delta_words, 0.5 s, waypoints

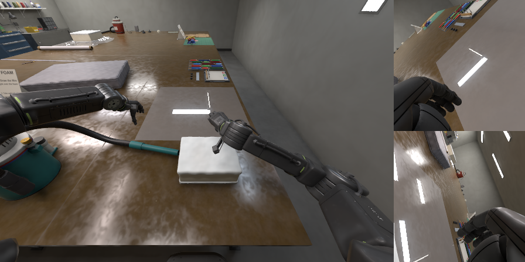R 88 384 441, 20 79 57, -57 -38 72, 72, tips 13 -3 104, 18 81 106, 3 81 105, -10 82 102, -24 82 89. L -285 389 518, 1 100 8, -8 8 -99, 72, tips 12 3 105, 18 -81 105, 3 -81 105, -11 -82 102, -23 -81 89. Base. Head 0 43. Camera 569, 0 68 73, 100 0 0

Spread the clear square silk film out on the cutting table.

R right 118 down 80 away 93 tipnear 24 cw 25 tipleft 17 close 1t500500500i500501500m500500500r500500500 L right 26 down 103 away 49 tipnear 4 ccw 3 close 1t500500500i500500500m500500500r500500500l500499499 B500500500 E501500
